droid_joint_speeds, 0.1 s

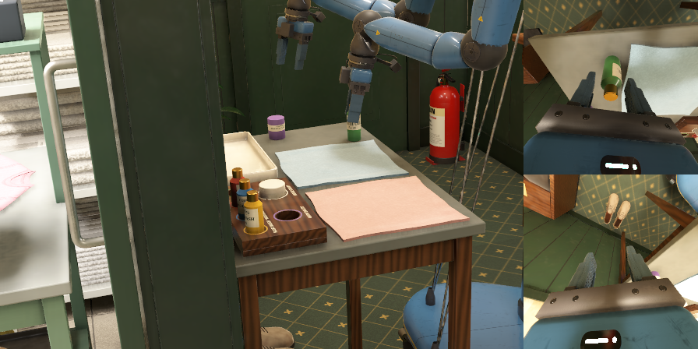R joints 32 11 102 6 -102 -74, 474 -435 141, 21 0 -98, -67 72 -14, 56. L joints -53 7 93 -8 -92 45, 367 -113 69, 20 -3 -98, 13 99 0, 54. Torso joints 756. Base. Camera 764 1792 649, -8 -93 -35, -99 11 -7

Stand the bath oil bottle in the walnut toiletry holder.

[0.00, 0.00, 0.00, 0.00, 0.00, 0.00, 0.40, -0.01, -0.02, -0.16, -0.02, 0.20, 0.04, 0.86, 0.000, 0.000, 0.000, 0.00]
